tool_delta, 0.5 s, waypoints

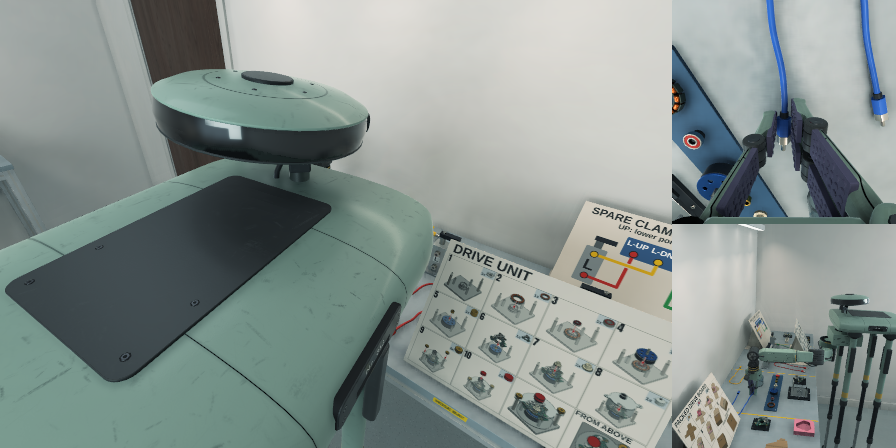R -42 633 1070, -1 100 -3, 87 2 49, 14. Base. Camera 681, 1 55 84, 100 -2 0

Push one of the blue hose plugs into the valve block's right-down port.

R514503443509497562494
